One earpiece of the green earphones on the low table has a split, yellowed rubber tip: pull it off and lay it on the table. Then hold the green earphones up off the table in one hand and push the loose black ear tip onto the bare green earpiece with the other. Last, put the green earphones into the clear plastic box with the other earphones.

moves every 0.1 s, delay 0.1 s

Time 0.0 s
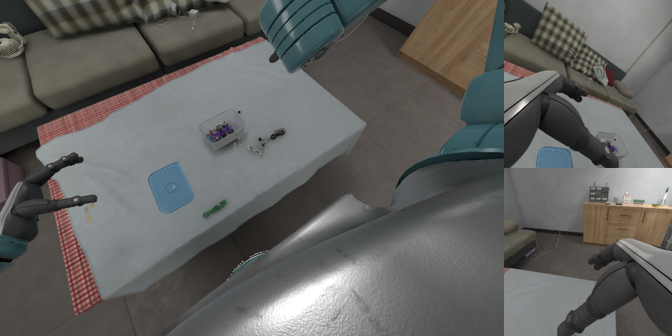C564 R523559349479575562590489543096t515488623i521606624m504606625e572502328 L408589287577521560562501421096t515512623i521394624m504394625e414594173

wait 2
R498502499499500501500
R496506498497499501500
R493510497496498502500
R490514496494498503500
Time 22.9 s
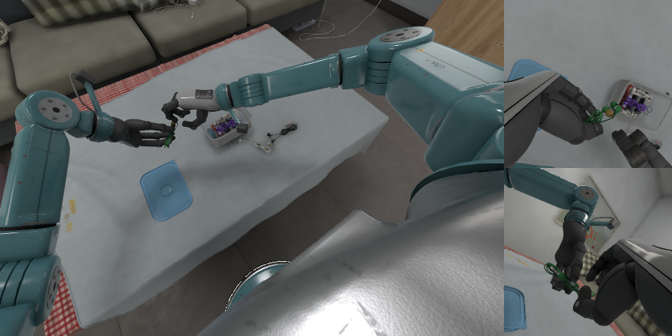C564 R451598334436576491423436503004t518532605i518560607m506544573e567555332 L444602329589535529539408492012t515468624i520439625m504444625e417576240

R498501511499515489500 L501500511500503509500
R497501512499515489500 L501499510500503509500
R497502512498515489500 L501500510500503509500
R497501512498515489500 L502499511500502509500
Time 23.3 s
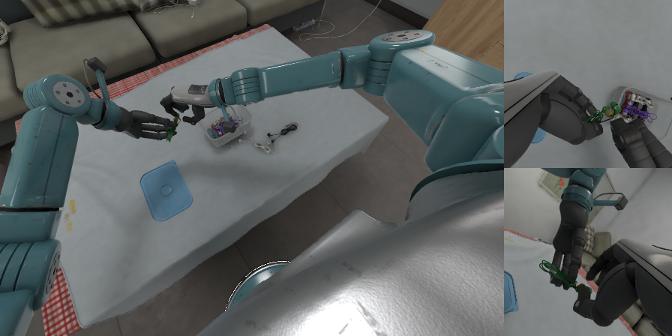C564 R451599339449586503416450522005t517532607i518561608m506543574e566555332 L445602333585547525550414489012t515469624i520439625m504444625e418571246

R498502512497515489500 L502500512500502509500
R498502511497514490500 L501500510501503509500
R498502509498511492500 L501500507501502507500
R499501506498507495500 L501499505500501504500
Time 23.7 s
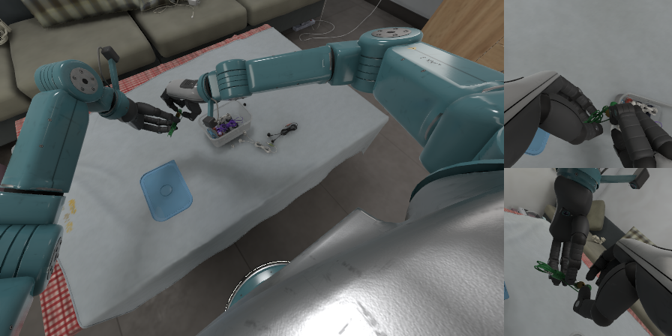C564 R450600344464593508416464542005t517532607i518561608m506543574e560554333 L445602338579557522561422487012t515469624i520439625m504444625e421566251

R500500503499504497500
hold
hold
Lt500482494
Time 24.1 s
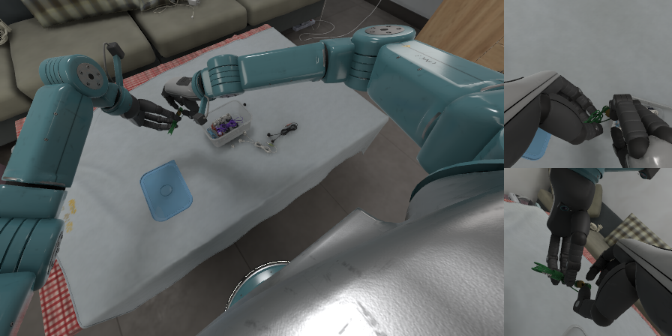C564 R450600346470595509418469548005t517532607i518561608m506543574e557553333 L445602339577560521563424486012t515469624i520439625m504444625e422565252

R499501500500500499500
R497504501498500494500
R495506503496499489500
R493507503495499486500
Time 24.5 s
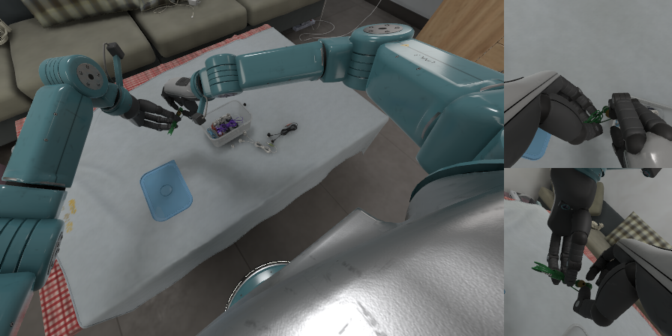C564 R450601346473596508417473548005t517532607i518561608m506543574e556552334 L445602339577560521563424486012t514469624i520439625m504444625e422565252

R492506503495500487500
R492503501497500492500
R494499501
R496499501
